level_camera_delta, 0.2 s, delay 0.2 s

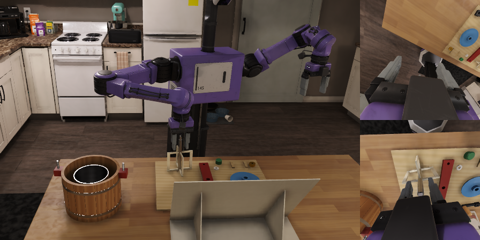R 21 688 1252, 0 100 0, 97 0 24, 43. L 575 472 1368, 0 100 0, -93 0 -37, 94. Base. Camera 1695, 1 41 91, 100 -3 0

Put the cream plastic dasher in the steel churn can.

R500500499500500499457 L500500500500500500500 B500500500
